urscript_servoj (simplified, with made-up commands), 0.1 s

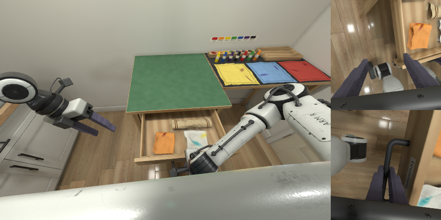R joints 70 28 -129 132 36 -74 32, 217 -124 709, 12 0 -99, 99 -2 12, 12. L joints 73 73 -79 123 96 -73 46, 363 228 901, -1 -34 -94, -2 -94 34, 80. Torso joints 362. Base. Head -6 54. Camera 143 -7 1321, 58 -6 -81, -10 -100 0
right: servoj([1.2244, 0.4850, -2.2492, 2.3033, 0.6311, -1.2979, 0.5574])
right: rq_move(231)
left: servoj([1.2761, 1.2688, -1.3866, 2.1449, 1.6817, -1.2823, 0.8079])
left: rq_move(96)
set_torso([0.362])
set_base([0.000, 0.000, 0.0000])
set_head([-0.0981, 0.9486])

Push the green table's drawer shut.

right: servoj([1.2275, 0.4892, -2.2449, 2.2987, 0.6395, -1.2918, 0.5567])
right: rq_move(239)
set_base([0.000, 0.000, -0.0002])
set_head([-0.1007, 0.9489])
